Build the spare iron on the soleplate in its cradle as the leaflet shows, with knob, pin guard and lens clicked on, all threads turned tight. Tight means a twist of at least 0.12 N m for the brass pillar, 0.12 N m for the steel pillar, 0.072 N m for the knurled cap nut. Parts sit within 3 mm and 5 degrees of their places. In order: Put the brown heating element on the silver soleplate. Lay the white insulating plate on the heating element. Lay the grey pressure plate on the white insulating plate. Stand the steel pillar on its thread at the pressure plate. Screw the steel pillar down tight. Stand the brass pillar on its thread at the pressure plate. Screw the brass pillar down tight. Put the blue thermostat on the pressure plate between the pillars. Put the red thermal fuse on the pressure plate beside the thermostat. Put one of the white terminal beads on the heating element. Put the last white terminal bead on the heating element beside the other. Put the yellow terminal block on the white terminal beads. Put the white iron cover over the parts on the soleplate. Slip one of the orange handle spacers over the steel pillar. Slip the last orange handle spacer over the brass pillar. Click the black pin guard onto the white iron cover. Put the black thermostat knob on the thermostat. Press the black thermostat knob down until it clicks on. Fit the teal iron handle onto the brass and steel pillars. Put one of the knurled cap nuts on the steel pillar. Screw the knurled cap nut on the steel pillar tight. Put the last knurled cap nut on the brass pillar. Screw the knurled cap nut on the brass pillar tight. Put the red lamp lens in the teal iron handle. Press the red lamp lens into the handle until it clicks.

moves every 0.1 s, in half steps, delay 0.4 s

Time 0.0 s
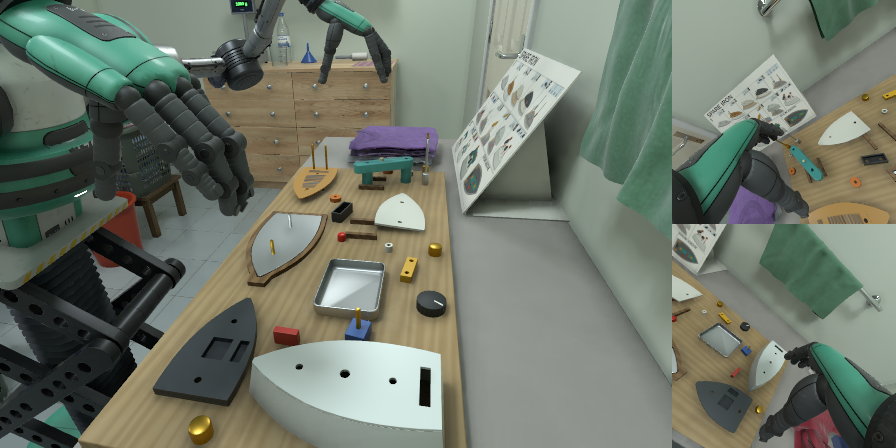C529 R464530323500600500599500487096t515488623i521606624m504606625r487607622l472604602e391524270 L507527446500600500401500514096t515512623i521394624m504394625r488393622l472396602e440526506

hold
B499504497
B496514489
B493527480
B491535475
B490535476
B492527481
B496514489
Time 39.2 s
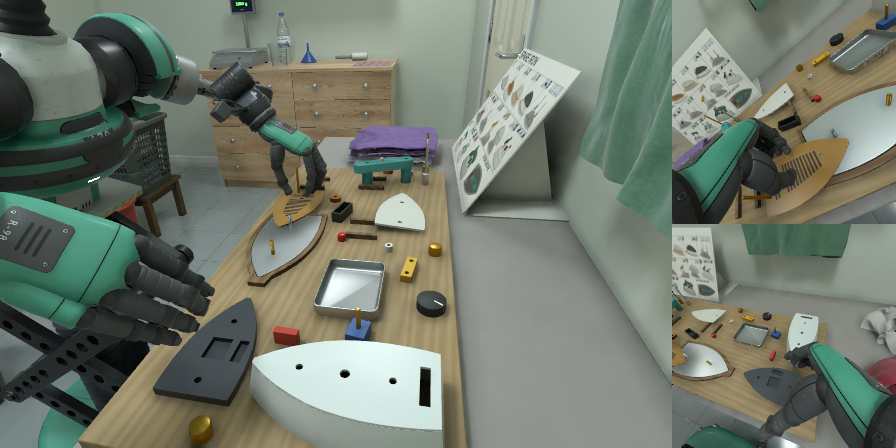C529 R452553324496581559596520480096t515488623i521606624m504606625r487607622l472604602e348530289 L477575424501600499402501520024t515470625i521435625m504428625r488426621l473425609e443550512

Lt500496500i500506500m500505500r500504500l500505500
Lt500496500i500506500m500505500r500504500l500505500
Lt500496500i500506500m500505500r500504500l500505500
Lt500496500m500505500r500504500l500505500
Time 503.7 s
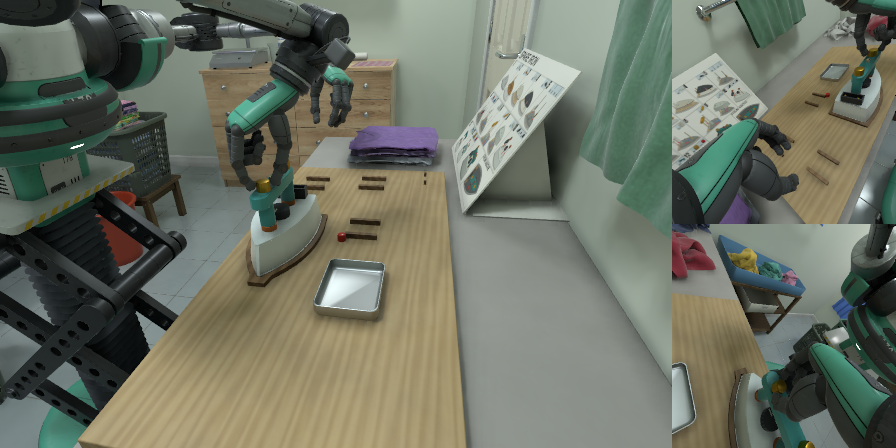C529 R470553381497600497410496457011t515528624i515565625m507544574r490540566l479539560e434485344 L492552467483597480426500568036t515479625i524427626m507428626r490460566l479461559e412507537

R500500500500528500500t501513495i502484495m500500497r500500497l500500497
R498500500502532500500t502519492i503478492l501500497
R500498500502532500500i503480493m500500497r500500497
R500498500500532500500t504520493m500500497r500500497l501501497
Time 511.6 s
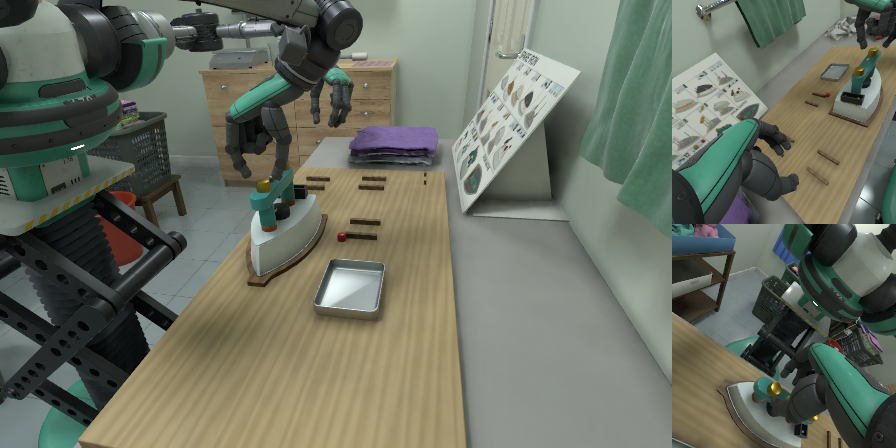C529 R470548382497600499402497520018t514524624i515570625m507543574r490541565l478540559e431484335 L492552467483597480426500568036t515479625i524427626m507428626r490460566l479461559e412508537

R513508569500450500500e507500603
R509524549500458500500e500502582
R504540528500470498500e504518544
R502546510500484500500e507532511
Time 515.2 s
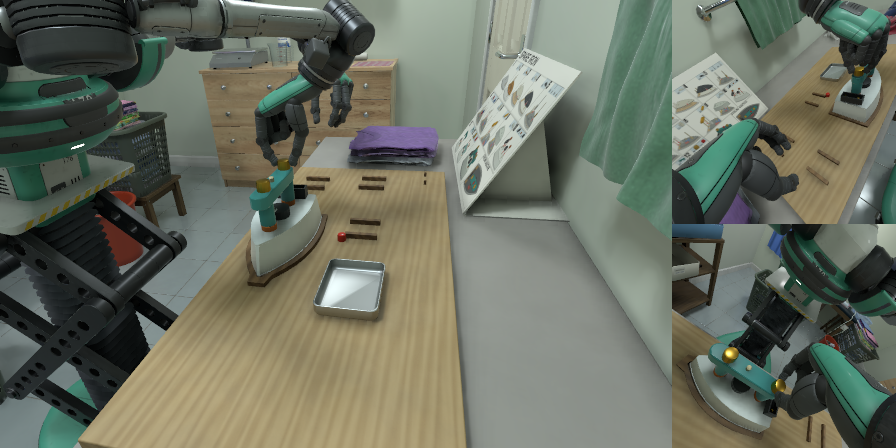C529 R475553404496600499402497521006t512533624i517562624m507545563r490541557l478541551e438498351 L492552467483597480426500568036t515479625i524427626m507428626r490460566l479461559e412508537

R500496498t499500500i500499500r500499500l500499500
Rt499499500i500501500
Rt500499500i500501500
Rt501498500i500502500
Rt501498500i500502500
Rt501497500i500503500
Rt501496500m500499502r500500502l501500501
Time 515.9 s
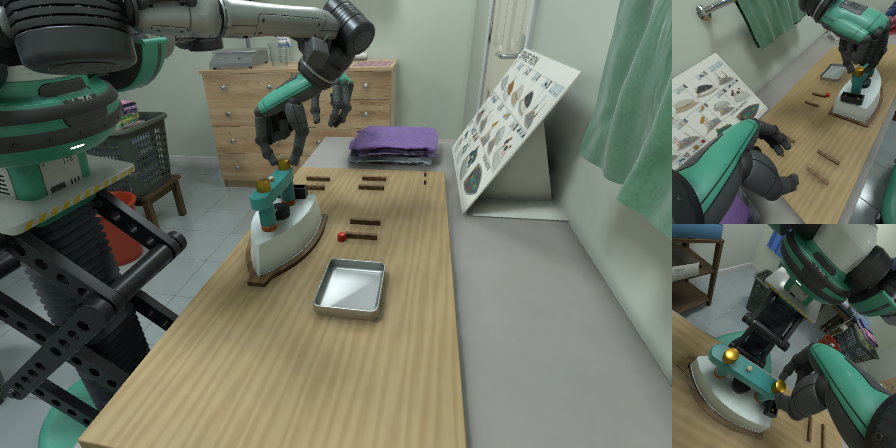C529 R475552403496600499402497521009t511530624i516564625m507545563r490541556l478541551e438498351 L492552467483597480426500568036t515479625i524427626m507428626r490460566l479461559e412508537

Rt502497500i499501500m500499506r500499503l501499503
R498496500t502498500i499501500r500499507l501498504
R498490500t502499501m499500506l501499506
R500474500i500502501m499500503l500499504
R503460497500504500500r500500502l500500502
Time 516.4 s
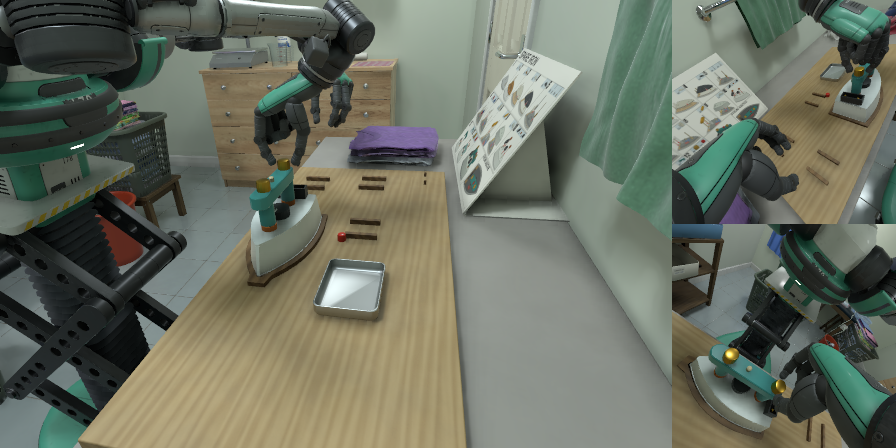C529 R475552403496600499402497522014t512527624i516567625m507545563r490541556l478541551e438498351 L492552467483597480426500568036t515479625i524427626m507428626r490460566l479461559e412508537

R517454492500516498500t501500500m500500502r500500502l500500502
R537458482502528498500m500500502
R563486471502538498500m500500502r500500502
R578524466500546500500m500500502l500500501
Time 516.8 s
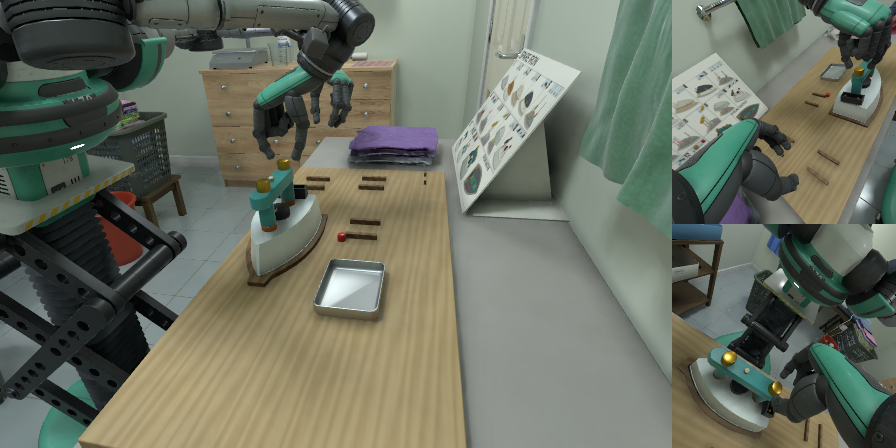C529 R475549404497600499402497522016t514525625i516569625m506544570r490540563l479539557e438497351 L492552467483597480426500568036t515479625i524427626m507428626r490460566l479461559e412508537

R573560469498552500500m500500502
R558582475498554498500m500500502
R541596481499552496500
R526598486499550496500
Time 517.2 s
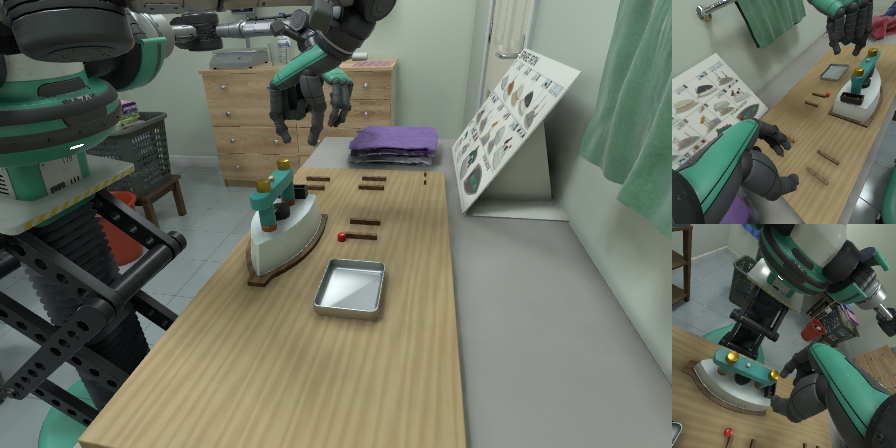C529 R483542400498600500408498540016t515525624i516569626m506544572r490540565l479539559e438495352 L492552467483597480426501568036t515479625i524427626m507428626r490460566l479461559e412508537

R513588493499542496500e496542446
R507576496500532498500
R504558499500524498500
R500540502500516498500
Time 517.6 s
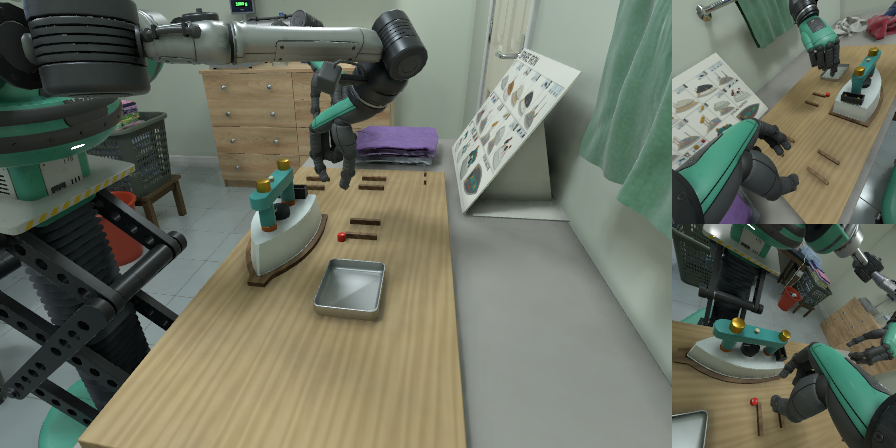C529 R496561395498600500433499574016t515525624i516569626m506543574r490540566l478539559e439505354 L492552467483597480426500568036t515479625i524427626m507428626r490460566l479461559e412508537

R498520500
hold
R500500500
hold
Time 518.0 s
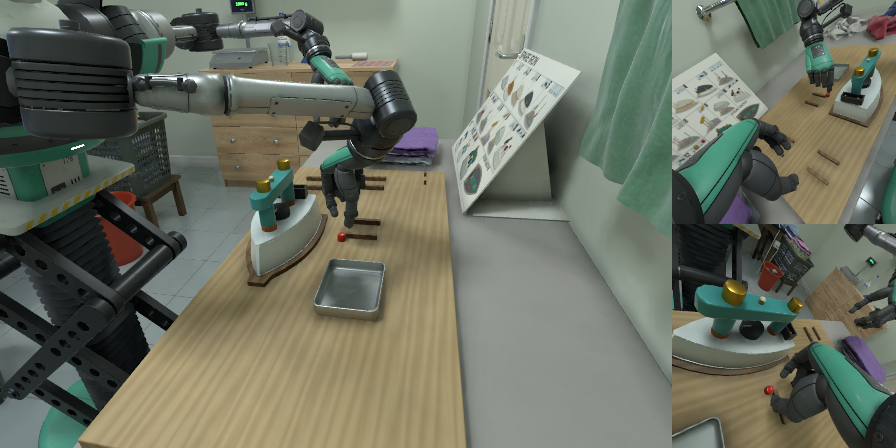C529 R498575394499600500452500587016t515525624i516569626m506543574r490540566l478539559e438512346 L492552467483597480426500568036t515479625i524427626m507428626r490460566l479461559e412508537

R500502500
R500514500500502500500
R500528500
R500530500
R500524500
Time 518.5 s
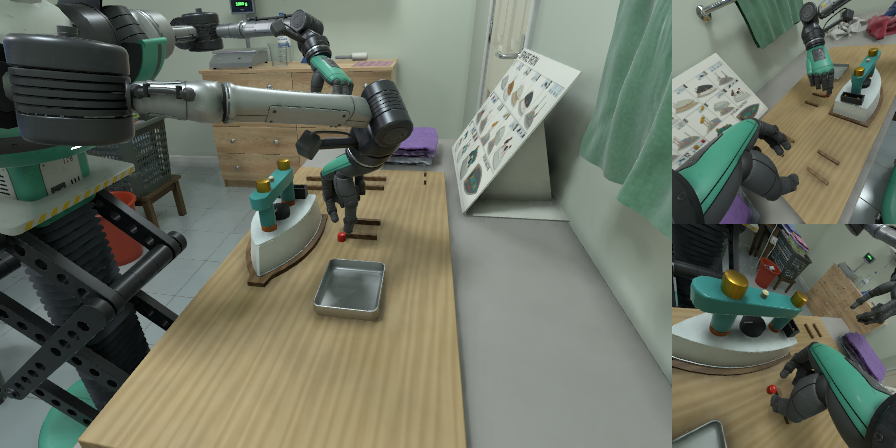C529 R498577394500600500453500588016t515525624i516569626m506543574r490540566l478539559e437514345 L492552467483597480426500568036t515479625i524427626m507428626r490460566l479461559e412508537

R500512500
hold
R500504498i499500500
hold
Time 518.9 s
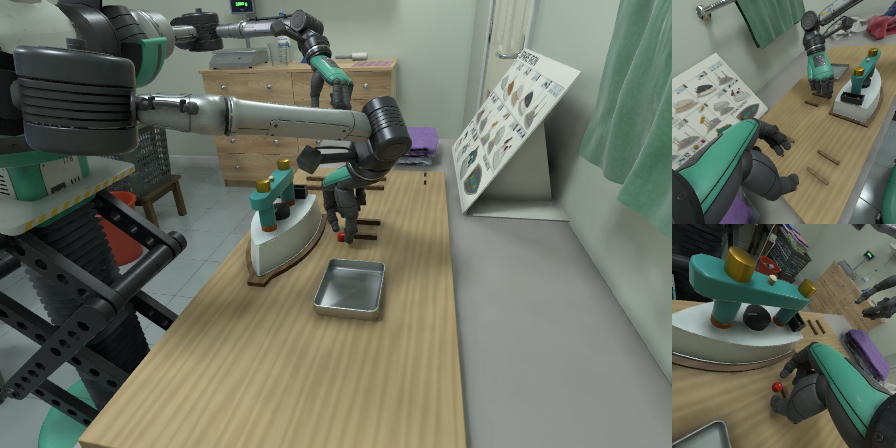C529 R498582394500600500454500589016t515525624i516569626m506543574r490540566l478539559e437516346 L492552467483597480426500568036t515479625i524427626m507428626r490460566l479461559e412508537

Rt500503500i499496500
Rt500505500i500494500
R500502500i500493500
Rt500505500i500492499
Rt500504500i501491499
Rt500504500i501492499
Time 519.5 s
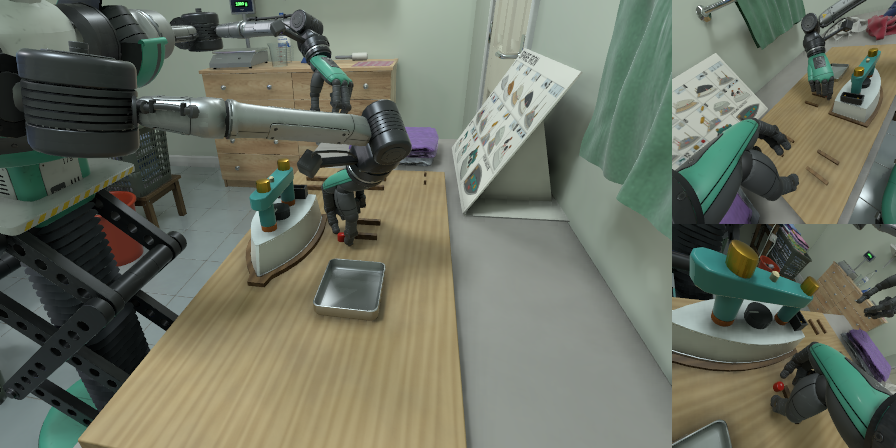C529 R498583394500600500453500589016t515525624i515569626m506543574r490540566l478539559e437517347 L492552467483597480426500568036t515479625i524427626m507428626r490460566l479461559e412508537

Rt500504500i501493500
Rt500504500i501493500
Rt501503499i501494498
Rt501510496i502489495m500500498r500501498l501500498
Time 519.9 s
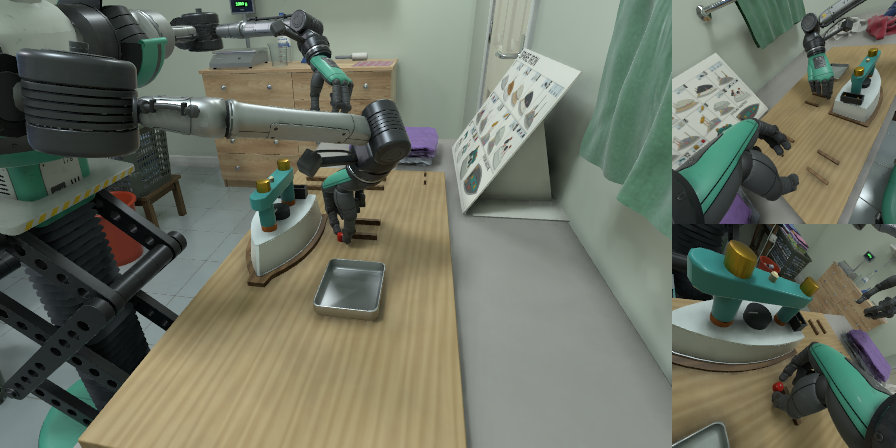C529 R498583394500600500453500589007t515531624i515563626m506543574r490540566l478539559e437517346 L492552467483597480426500568036t515479625i524427626m507428626r490460566l479461559e412508537

R501502496t502516494i503483493m500500497r500500497
R502498498t502518494i503484493l501501497
R500492498t501514495i502487495m500500497r500500497
Rt501509498i501492498m500500497r500500497l500500498
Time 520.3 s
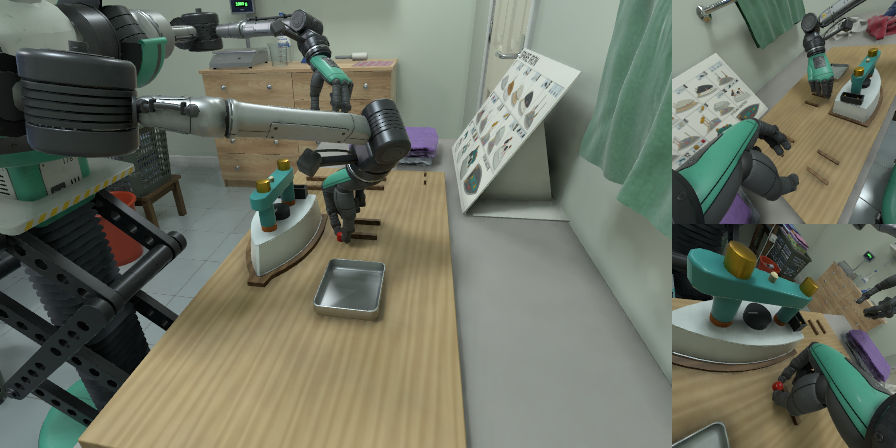C529 R498583394500600500454500589003t515533625i516559627m506543574r490540566l478539559e437517346 L492552467483597480426501568036t515479625i524427626m507428626r490460566l479461559e412508537

Rt501507498i500494498m500500497l500500498
Rt502507498m500500497r499500497l500500498
Rm500500497l500501498
Rm500500497r500501497l500501498
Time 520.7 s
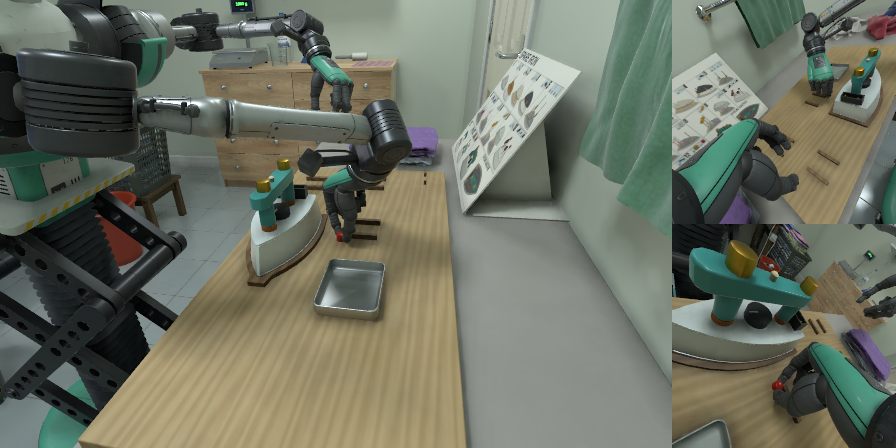C529 R498583394500600500454500589001t515534624i517557625m506544571r491540563l479540556e437516346 L492552467483597480426500568036t515479625i524427626m507428626r490460566l479461559e412508537

R500492500
R500486500m500500497l500501498
R498474500m500501498r499501499
R498464500500498500500
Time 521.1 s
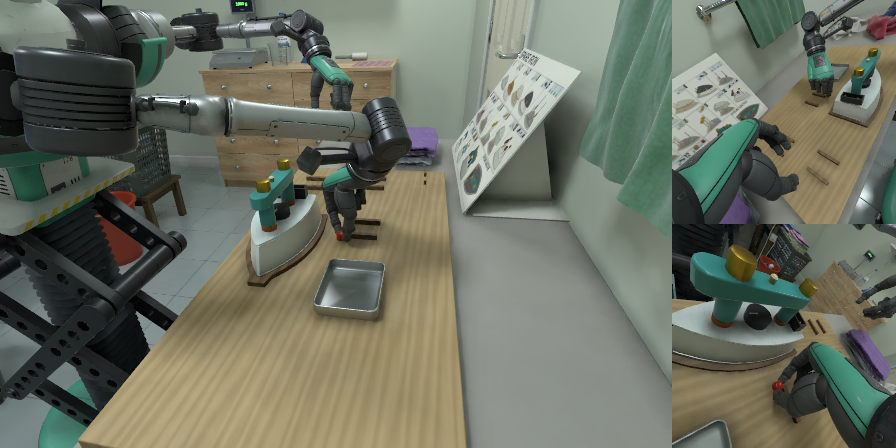C529 R498582394500600500454500589002t515534624i516558625m506544568r490540559l479540554e437516346 L492552467483597480426500568036t515479625i524427626m507428626r490460566l479461559e412508537

R496450499500492500500
R487440499500484502500
R470430496498476502500
R454428496498470502500t501508498i501492498r500501499
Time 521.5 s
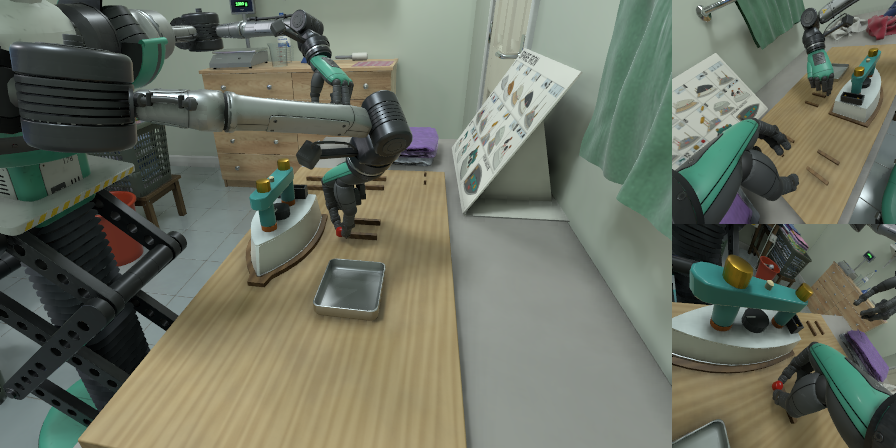C529 R498579394500600500453500589003t515534624i516558625m506544564r490541557l478541552e437515345 L492552467483597480426500568036t515479625i524427626m507428626r490460566l479461559e412508537

R441430493498468502500m500500499
R433432493498466502500t501510497i501490497
R430436491498468502500t502512497i502489496
R435444492498470502500t502513496i502487495
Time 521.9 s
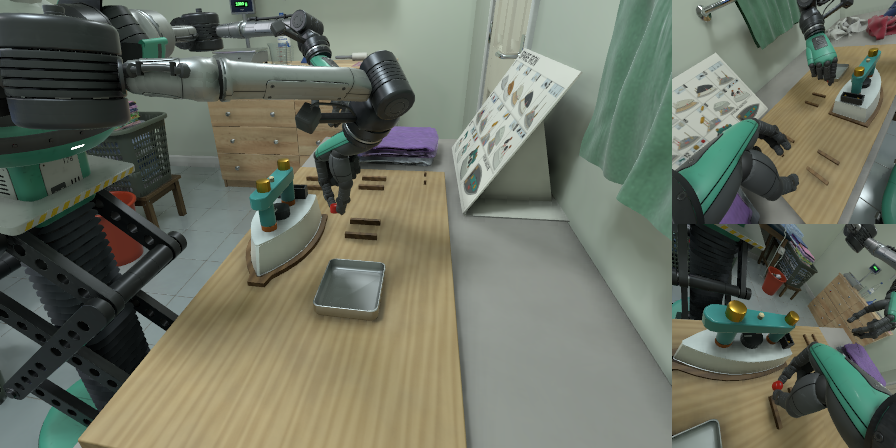C529 R495567394499600499444500583003t515534624i516558625m506545564r490542557l478542551e437508343 L492552467483597480426500568036t515479625i524427626m507428626r490460566l479461559e412508537

R443460494498476502500t502515495i502486494
R456478496500480502500t502517494i503485494r500501499
R472502496500488502500e493492487
R489518498500494502500t502514495i502488495
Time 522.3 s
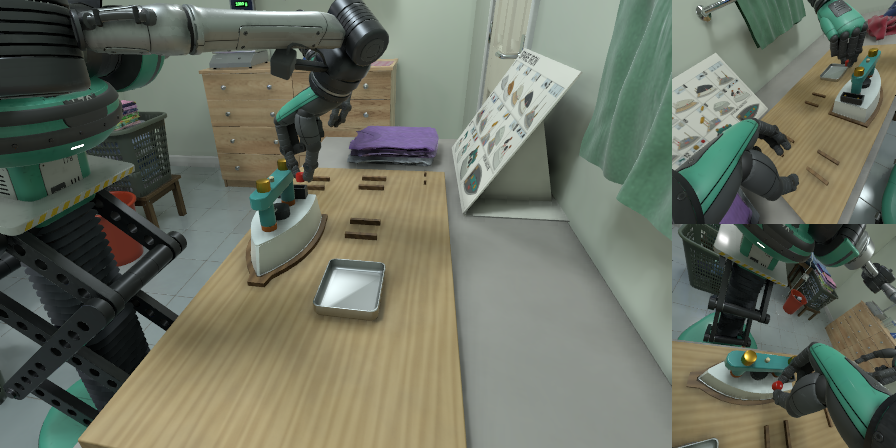C529 R481553392499600498426501567003t515534624i516558626m506545563r490542556l478542551e434500334 L492552467483597480426500568036t515479625i524427626m507428626r490460566l479461559e412508537

R498516500t501508498i500492498m500500499
Rt501506498i500494498
Rm500500501
Rm500500501r500500501
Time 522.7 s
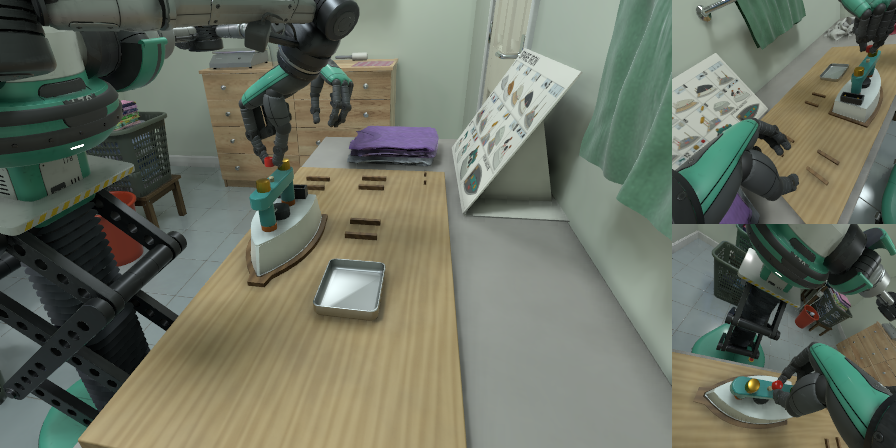C529 R472548390499600497417501556001t515535624i517557625m506545563r490543556l478542551e432497329 L492552467483597480426500568036t515479625i524427626m507428626r490460566l479461559e412508537

R500500500
R500504502498500502500
R503506503497500503500
R503506505497500505500
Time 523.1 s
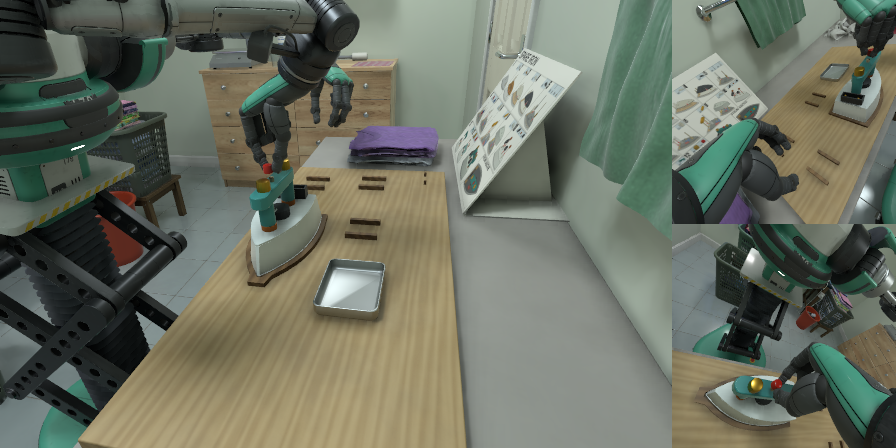C529 R472550390498600497416500555001t515535624i516557625m506545563r490543556l478542551e432497329 L492552467483597480426500568036t515479625i524427626m507428626r490460566l479461559e412508537

R503506505497500505500
R503506503
R500506500
R500506500
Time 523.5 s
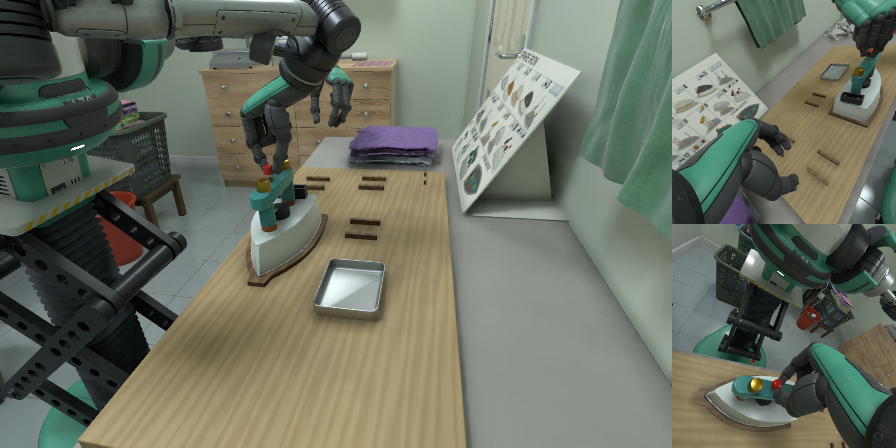C529 R472551391497600496416499555001t515535624i516557625m506545563r490543557l478542551e433498330 L492552467483597480426500568036t515479625i524427626m507428626r490460566l479461559e412508537

R500504500
R500504500
R498504500
R500504500
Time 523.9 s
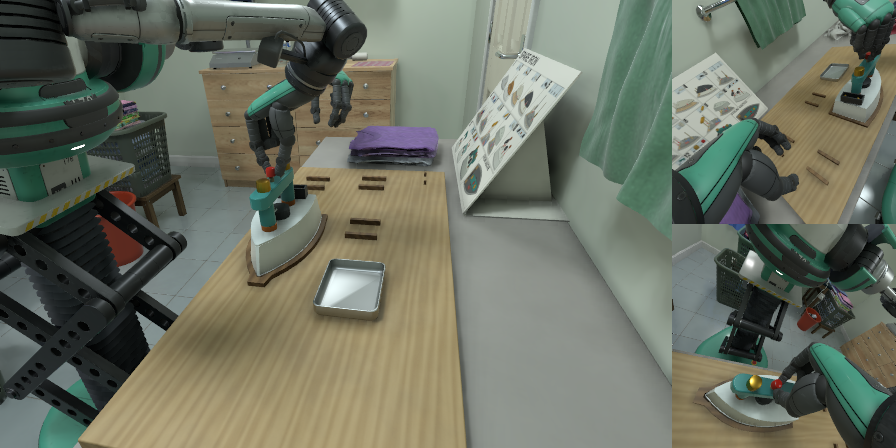C529 R473552392495600495416498555001t515535624i516557625m506545563r490543557l478542551e433499332 L492552467483597480426500568036t515479625i524427626m507428626r490460566l479461559e412508537

R500504500
hold
hold
Ri501495499
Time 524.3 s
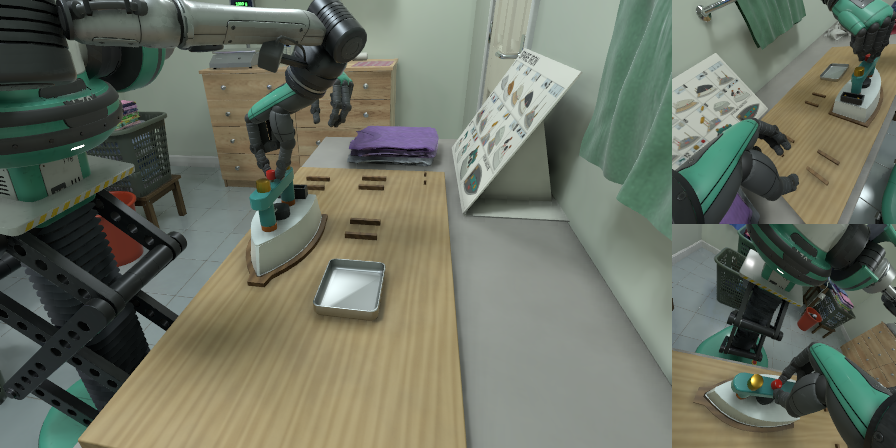C529 R472553392495600495416498555001t515535624i516557625m506545563r490543557l478542551e434499332 L492552467483597480426500568036t515479625i524427626m507428626r490460566l479461559e412508537

Rt500502500i500498500
Rt500499500i500501500
Rt500499500
Rt500498500i500502500
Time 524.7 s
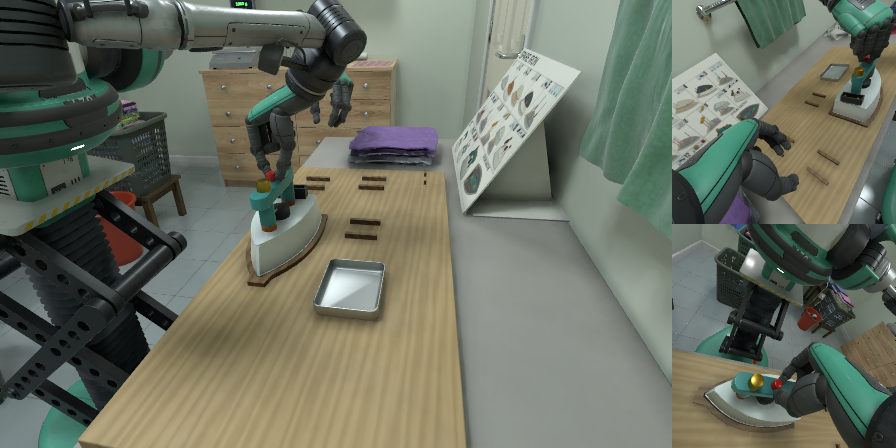C529 R472553392495600495416498555001t515535624i516557625m506545563r490543557l478542551e434499332 L492552467483597480426500568036t515479625i524427626m507428626r490460566l479461559e412508537

Rt500498500i499503500
Rt500496500i499505500
Rt500498500i499505500
Ri499505500
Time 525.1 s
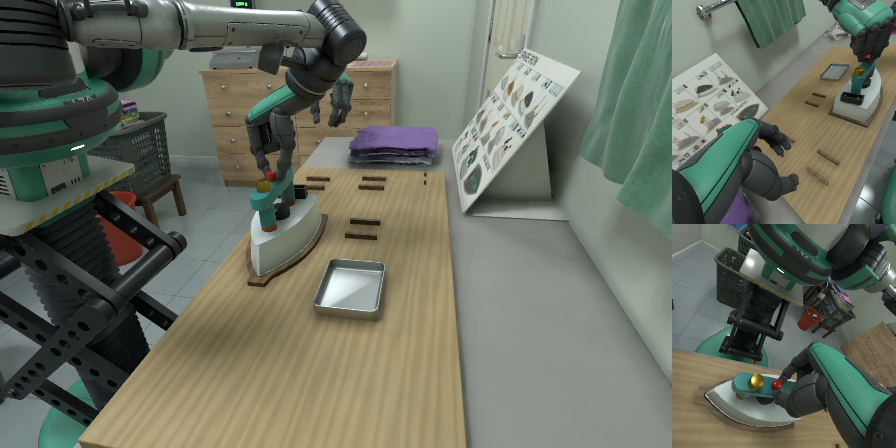C529 R472553392495600495416498555003t515534624i516558625m506545563r490543557l478542551e434499332 L492552467483597480426500568036t515479625i524427626m507428626r490460566l479461559e412508537

hold
Ri500501500m500500501r500500501l500500501
R500498500t500499500i500501500m500501503r500500503
R500496498m500499506r500498506l501498505
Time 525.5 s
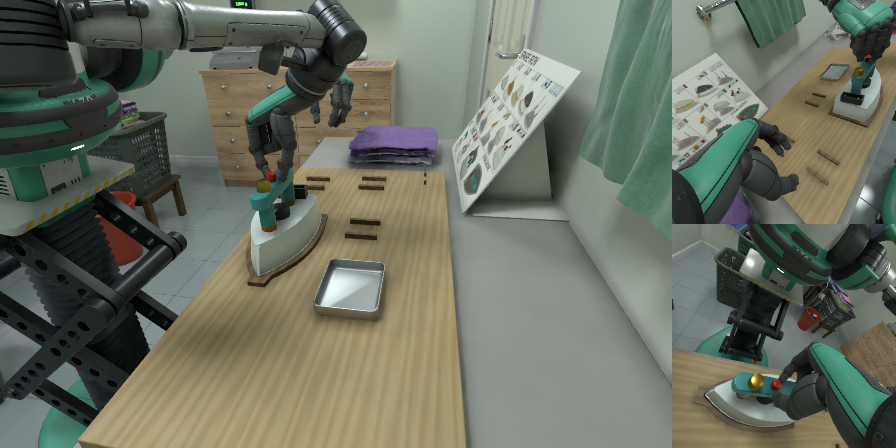C529 R472553392495600495416498555008t515530624i515561625m506545563r490543557l478542551e434499332 L492552467483597480426500568036t515479625i524427626m507428626r490460566l479461559e412508537

R497496497504500499500t500498500m500499504r500499504l500499503
R494496493506500499500m500499507r500497504l501497504
R495496489508500498500r500498503l501498503
R496496491508500498500m500500505r500499503
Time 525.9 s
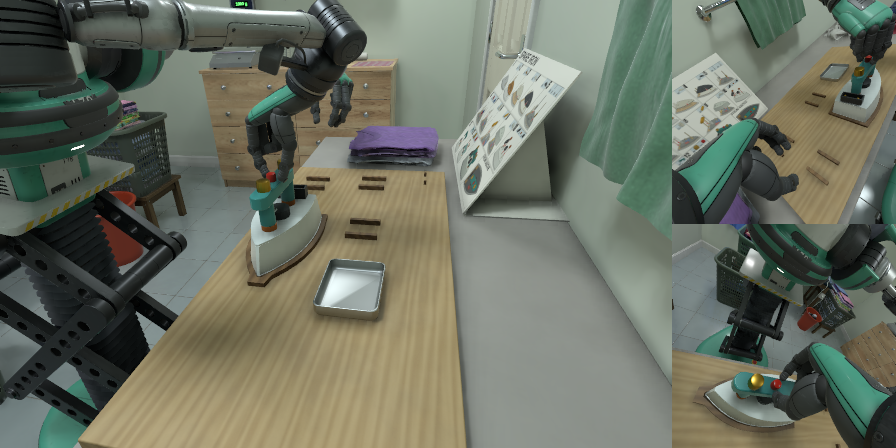C529 R473553392495600495416498555010t515530624i515565625m507545565r490543558l478542552e434499332 L492552467483597480426500568036t515479625i524427626m507428626r490460566l479461559e412508537

R497496495r500500502
R498498498502500500500r500500502l500501501
Rr500500501
R500500500l500501501
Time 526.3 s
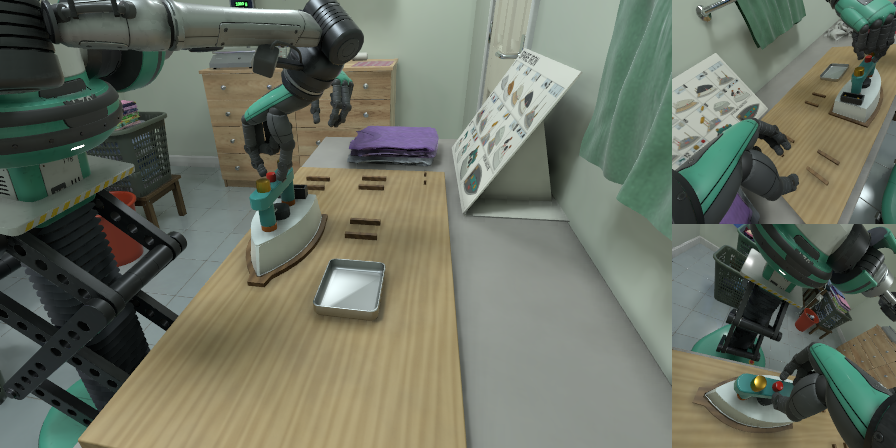C529 R472553390496600499416497555011t515529624i515565625m507544572r490540564l479538557e432499329 L492552467483597480426500568036t515479625i524427626m507428626r490460566l479461559e412508537

hold
R502500500l500500501
R502502502
hold
hold
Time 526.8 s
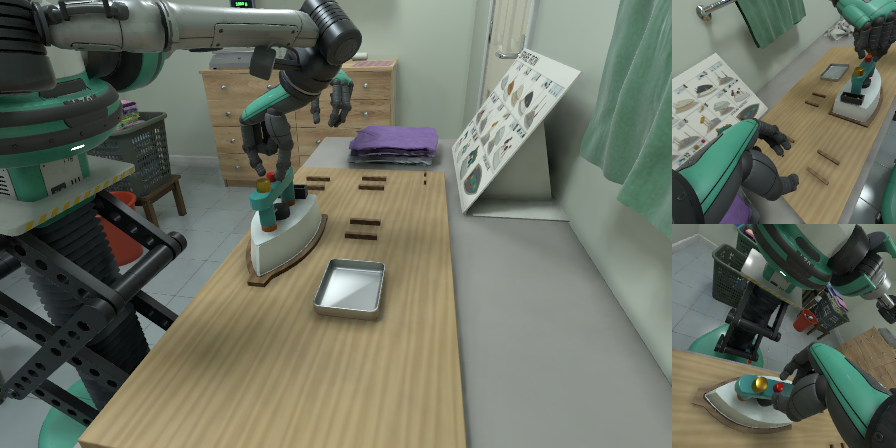C529 R471552390496600501416496555011t515529624i515565625m507544574r490540566l479539559e432500328 L492552467483597480426500568036t515479625i524427626m507428626r490460566l479461559e412508537

hold
Rt500504500i500497500
hold
Ri500497500
Rt500503500i500496500
hold
